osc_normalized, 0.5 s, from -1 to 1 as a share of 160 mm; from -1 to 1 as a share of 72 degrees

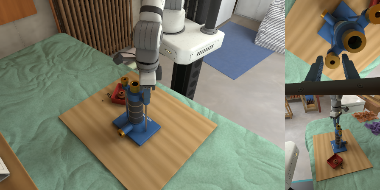R 493 344 1031, 0 0 -100, -60 -80 1, 38. Camera 814 734 1538, -43 -56 -71, -79 61 0

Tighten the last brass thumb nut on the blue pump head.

[-0.001, 0.003, 0.003, 0.000, 0.000, -0.034, 1.00]
